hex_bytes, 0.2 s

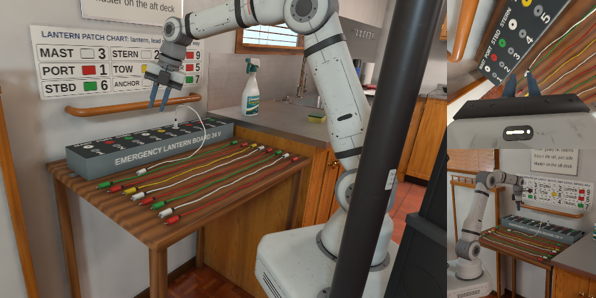R -193 190 899, -30 95 4, 95 29 6, 22. Base. Camera 392, 2 33 94, 100 -6 0

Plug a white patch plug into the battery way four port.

7407F195875C6F197DCBB800800800
